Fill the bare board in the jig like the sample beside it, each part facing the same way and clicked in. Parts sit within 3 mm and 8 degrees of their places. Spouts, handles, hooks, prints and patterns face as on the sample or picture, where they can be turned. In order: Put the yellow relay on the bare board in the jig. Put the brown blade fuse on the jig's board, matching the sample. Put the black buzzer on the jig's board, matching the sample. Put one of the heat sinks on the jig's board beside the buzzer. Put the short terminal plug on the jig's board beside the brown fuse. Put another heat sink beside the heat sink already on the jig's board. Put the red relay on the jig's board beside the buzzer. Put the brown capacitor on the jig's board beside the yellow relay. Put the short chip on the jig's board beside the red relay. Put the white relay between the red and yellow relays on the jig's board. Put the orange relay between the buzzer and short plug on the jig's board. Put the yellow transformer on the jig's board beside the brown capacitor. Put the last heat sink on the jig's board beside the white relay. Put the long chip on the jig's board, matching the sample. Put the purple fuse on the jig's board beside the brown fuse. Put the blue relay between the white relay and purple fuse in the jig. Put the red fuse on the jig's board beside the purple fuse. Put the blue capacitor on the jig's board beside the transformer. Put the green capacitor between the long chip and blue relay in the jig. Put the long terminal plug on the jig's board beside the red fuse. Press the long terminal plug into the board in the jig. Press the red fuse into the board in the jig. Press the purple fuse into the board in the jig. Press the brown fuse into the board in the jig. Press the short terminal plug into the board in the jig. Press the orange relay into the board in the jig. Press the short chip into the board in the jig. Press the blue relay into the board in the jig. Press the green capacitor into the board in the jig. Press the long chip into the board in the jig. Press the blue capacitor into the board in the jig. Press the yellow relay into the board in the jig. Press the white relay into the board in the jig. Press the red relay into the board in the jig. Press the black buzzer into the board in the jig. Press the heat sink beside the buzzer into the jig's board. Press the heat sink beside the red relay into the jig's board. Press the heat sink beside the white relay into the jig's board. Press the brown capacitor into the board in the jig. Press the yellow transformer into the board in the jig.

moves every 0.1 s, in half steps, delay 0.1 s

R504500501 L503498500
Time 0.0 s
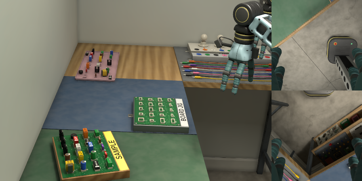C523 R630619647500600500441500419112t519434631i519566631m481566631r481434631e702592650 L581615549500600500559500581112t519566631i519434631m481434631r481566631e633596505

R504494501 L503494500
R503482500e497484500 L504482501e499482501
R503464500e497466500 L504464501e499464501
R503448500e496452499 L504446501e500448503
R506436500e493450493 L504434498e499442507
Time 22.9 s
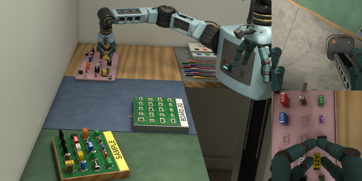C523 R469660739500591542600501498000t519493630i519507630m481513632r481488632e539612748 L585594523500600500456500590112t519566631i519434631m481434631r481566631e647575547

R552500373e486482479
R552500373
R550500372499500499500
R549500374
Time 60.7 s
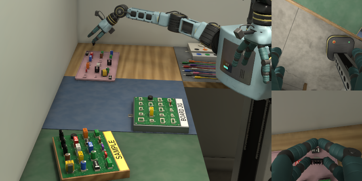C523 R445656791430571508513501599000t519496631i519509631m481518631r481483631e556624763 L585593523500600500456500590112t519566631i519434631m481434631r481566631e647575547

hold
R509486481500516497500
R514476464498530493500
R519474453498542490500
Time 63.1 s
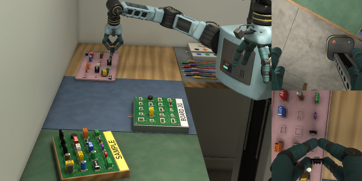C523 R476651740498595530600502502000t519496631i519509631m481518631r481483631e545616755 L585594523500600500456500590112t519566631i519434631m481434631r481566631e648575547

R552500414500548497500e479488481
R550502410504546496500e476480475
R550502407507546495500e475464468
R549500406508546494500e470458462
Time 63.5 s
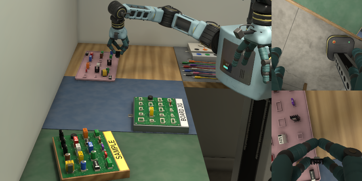C523 R485651725507594532597501474000t519496631i519509631m481518631r481483631e542613752 L585594523500600500456500590112t519566631i519434631m481434631r481566631e648575547

R547500408511546494500e467454453
R546500406512546492500e464454445
R543502406512546490500e462456435
R540502404514546488500e460458425
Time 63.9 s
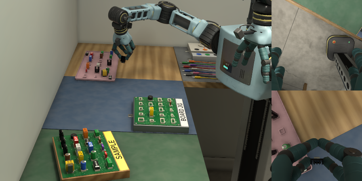C523 R493652709520591536586502449000t519496631i519509631m481518631r481483631e536605743 L585594523500600500456500590112t519566631i519434631m481434631r481566631e648575547

R539502402514544485500t500501499e461466421
R537502401514544485500e463472417
R534502401512544484500e465480414
R533502400511544483500t500502499e468488414
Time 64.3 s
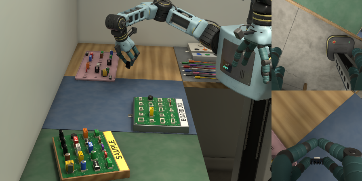C523 R499652692536585538570502429000t519495631i519508631m481518631r481483631e530600729 L585594522500600500456500590112t519566631i519434631m481434631r481566631e648575547

R531504398509544484500e471494413
R528504396508544483500e474500410
R526504396506546484500
R526502393505546483500
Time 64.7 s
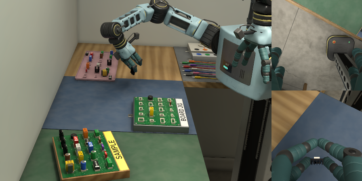C523 R504652674553578532550501413000t519495630i519508631m481518631r481483631e525599714 L585594522500600500456500590112t519566631i519434631m481434631r481566631e648575547

R526502393504546484500
R523504390502546486500
R520508390500548489500
R518510392498546490500
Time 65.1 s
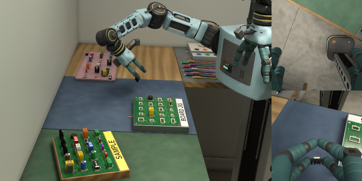C523 R508653656566573518525502403000t519495630i519508631m481518631r481483631e523602702 L585594522500600500456500590112t519566631i519434631m481434631r481566631e648575547

R517510399495544493500
R514506420496536496500
R509504443497526497500
R506500467
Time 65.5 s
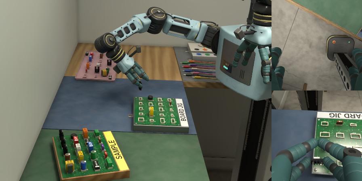C523 R511655640571571503503501400000t519495630i519508631m481518631r481483631e523605696 L585594522500600500456500590112t519566631i519434631m481434631r481566631e648575547

R502500486497508500500
hold
hold
hold
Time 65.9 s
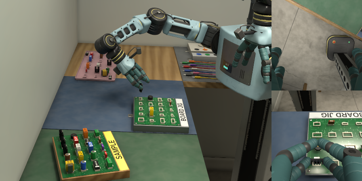C523 R511655638571571500500500400000t519495630i519508631m481518631r481483631e523605695 L585594522500600500456500590112t519566631i519434631m481434631r481566631e648575547

hold
hold
R502500504
R500502506
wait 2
